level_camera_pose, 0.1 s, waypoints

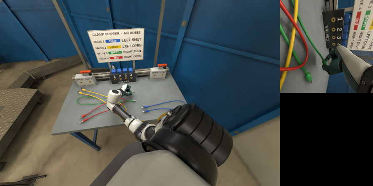R -79 637 551, 67 70 26, -30 -7 95, 3, tips 15 35 124, 16 60 125, 6 45 63, -10 42 56, -22 42 51. Base. Head -48 49. Camera 688, 0 76 65, 100 0 0
R480659388567570526470493595003t500500500i500500500m500500500r500500500l500500500 B500500500 E500500

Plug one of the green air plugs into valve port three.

R479658391560567544449490585001t502517494i503483493m500499501 E502500
